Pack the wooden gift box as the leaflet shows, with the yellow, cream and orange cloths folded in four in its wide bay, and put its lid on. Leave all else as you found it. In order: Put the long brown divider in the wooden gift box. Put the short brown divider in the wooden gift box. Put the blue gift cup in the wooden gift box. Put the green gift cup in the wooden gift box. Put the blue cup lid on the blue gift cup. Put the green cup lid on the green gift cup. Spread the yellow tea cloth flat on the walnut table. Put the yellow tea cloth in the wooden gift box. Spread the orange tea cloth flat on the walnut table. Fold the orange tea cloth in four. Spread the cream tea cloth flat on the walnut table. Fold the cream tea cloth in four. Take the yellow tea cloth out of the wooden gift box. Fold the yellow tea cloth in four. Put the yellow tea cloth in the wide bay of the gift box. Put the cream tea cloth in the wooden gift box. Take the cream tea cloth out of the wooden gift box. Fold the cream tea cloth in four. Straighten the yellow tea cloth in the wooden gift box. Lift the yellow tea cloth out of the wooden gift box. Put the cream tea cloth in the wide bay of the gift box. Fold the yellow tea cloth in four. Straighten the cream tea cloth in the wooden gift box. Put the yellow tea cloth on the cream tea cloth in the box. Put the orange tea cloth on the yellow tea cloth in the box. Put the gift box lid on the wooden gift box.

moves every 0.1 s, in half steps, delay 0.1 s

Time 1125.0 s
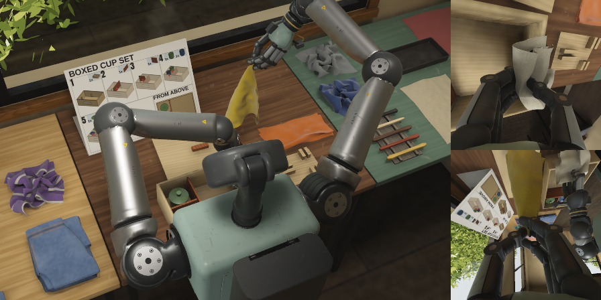C551 R539791571441577474539499408000t500494645i523497645m500510650r477497645e612743514 L533860511530594514585467542001t500510643i523493645m500490647r477494645e446763479

L477520487501500498500
L479520488
L479522488
L479524488
L481522488
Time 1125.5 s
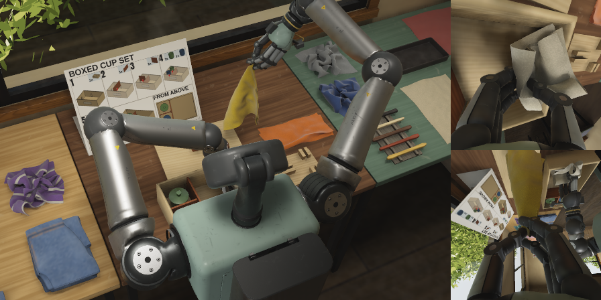C551 R539791571441577474539499408000t500494645i523497645m500510650r477497645e612743514 L527867508530594515585466541001t500509643i523493645m500490646r477494645e440767479

L485518490
L486514492
L489510491
L492508494
L494506495
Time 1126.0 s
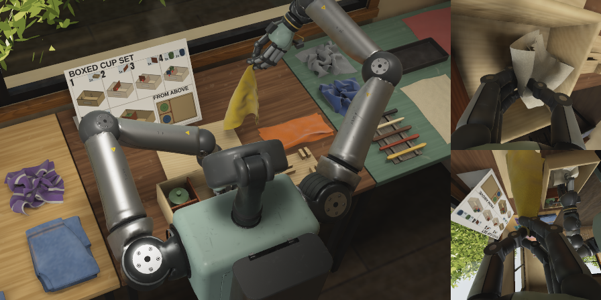C551 R539791571441577474539499408000t500494645i523497645m500510650r477497645e612743514 L524871507530594515585466541001t500509643i523493645m500490646r477494645e437769478

hold
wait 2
L498500496
L495502496
L494506495
L491508493
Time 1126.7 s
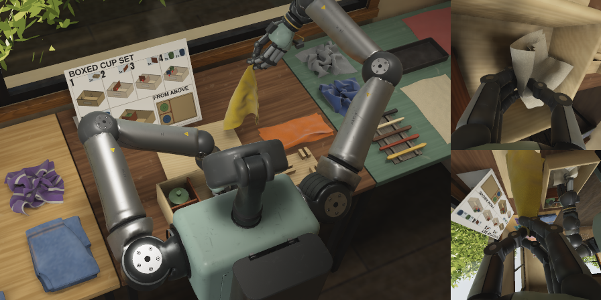C551 R539791571441577474539499408000t500494645i523497645m500510650r477497645e612743514 L523872506530594515585466541001t500509643i523493645m500490646r477494645e436770478

L488508493
L488510493
L488512493
L486512492
L486510492
